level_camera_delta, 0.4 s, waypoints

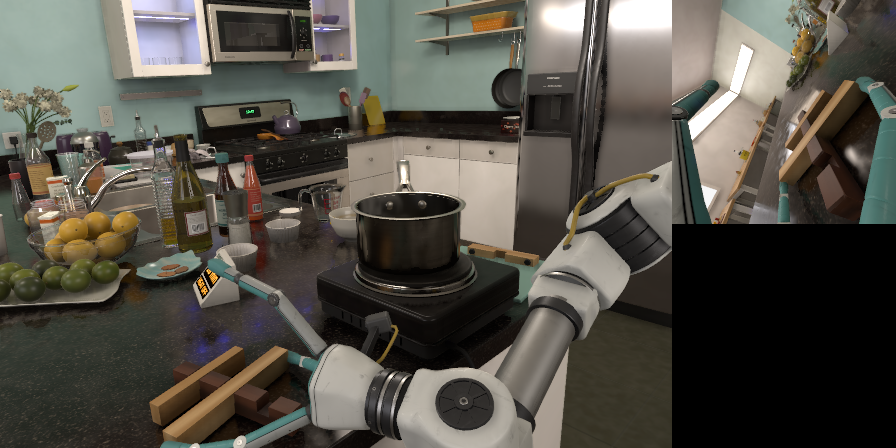R -147 295 504, -85 2 53, 1 100 -2, 175, tips 0 -108 192, 100 58 189, -99 57 190. Base. Camera 371, -2 28 96, 100 5 0

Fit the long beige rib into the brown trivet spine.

R500511500500500500500t500499501i445494514m554495513 B500500500
